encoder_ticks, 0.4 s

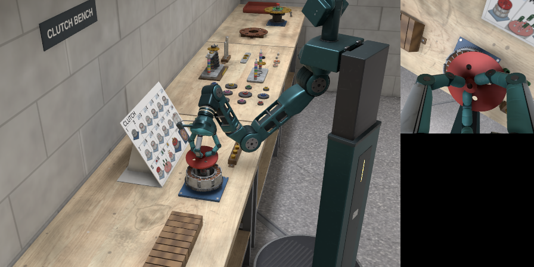R joints -55 43 110 45 -110 154, 270 451 982, -7 22 -97, 39 -89 -23, 23, tips 0 -13 136, 21 12 137, -19 11 136. Torso joints 564. Base. Camera -763 1592 1905, 59 -65 -47, -75 -67 -2
1418,2540,3296,2563,802,3802,23,0,-13,136,21,12,137,-19,11,136,564,0,0,2048

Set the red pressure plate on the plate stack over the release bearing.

1390,2518,3282,2558,825,3777,8,0,-6,130,7,4,128,-4,3,126,564,0,0,2048
